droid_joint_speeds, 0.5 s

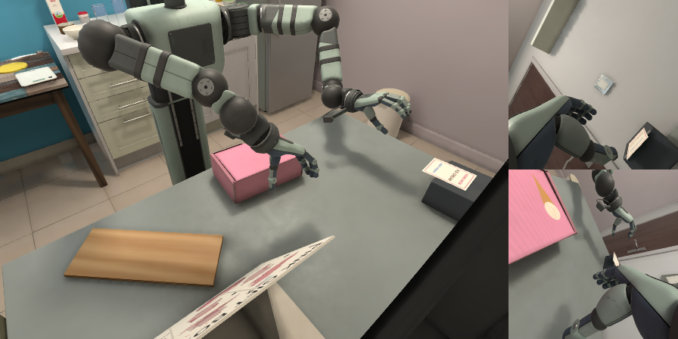R joints 111 19 53 69 22 -26 -104, 648 -58 938, 31 -4 -95, 18 98 2, 81, tips 12 -10 103, 18 89 104, 3 89 106, -11 90 102. L joints 98 42 35 91 -57 52 -94, 686 270 974, 88 7 -47, -47 -3 -88, 59, tips 13 -3 105, 18 -75 106, 4 -75 105, -11 -76 102. Torso joints 690. Base. Camera 983 -410 1379, -61 45 -65, 61 79 -3

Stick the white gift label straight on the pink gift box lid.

[0.01, 0.01, 0.00, 0.03, 0.00, 0.01, 0.00, 0.00, 0.000, 0.000, 0.000, 0.000, 0.000, 0.000, 0.000, 0.000, 0.000, 0.000, 0.000, 0.000, 0.01, 0.01, -0.01, 0.02, -0.02, 0.00, -0.02, 0.27, 0.000, 0.000, 0.000, 0.000, 0.000, 0.000, 0.000, 0.000, 0.000, 0.000, 0.000, 0.000, 0.000, 0.071, 0.017, -0.001]
